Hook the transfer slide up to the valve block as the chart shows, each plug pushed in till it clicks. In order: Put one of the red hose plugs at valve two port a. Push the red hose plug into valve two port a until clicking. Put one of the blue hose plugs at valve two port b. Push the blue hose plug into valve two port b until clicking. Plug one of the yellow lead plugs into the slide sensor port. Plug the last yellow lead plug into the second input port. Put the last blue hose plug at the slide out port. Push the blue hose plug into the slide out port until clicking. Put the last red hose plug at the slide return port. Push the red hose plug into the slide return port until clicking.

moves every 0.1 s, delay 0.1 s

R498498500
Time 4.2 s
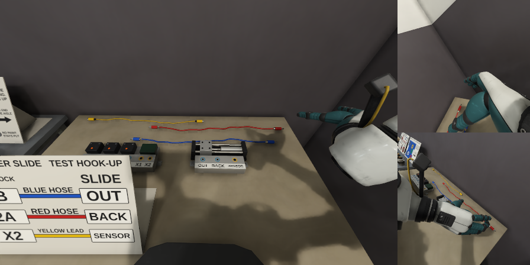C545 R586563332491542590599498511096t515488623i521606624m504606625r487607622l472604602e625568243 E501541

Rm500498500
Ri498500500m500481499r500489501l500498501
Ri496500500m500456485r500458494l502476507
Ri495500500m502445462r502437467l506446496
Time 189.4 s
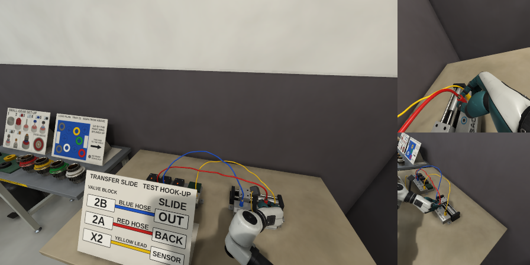C529 R570635347519551584597504475003t515535624i516560626m507545563r490543556l478542551e583627254 E469528

hold
E492504
E468515
E435530
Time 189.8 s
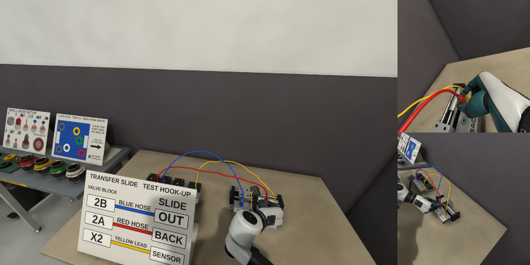C529 R569635348518551584597504477003t515535624i516560626m507545563r490543556l478542551e583627255 E468528

E405544
E390551
E395548
E421536
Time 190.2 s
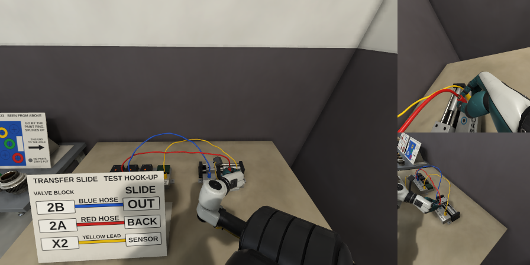C537 R529632364492551585600504507003t515535624i516560626m507545563r490543556l478542551e570624280 E450537

hold
hold
hold
hold
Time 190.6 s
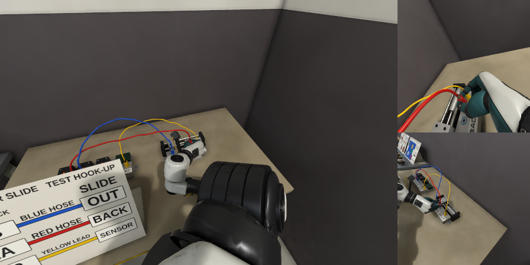C544 R491629368469551580594504534003t515535624i516560626m507545563r490543556l478542551e554621298 E435544

hold
hold
hold
hold
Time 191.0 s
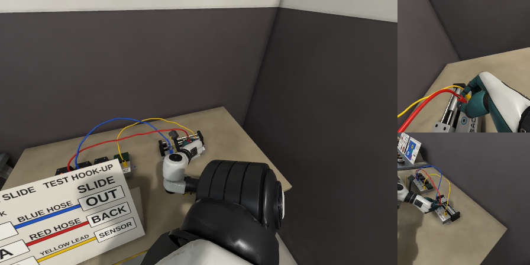C544 R491629368469551580594504534003t515535624i516560626m507545563r490543556l478542551e554621298 E434544

hold
hold
hold
hold
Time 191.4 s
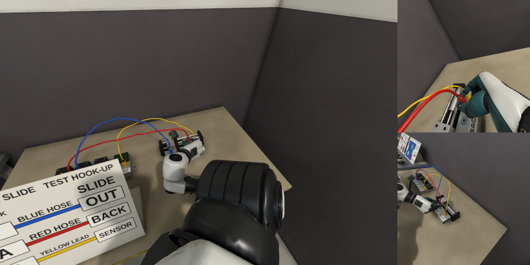C544 R491629368469551580594504534003t515535624i516560626m507545563r490543556l478542551e554621298 E434544

hold
hold
hold
hold
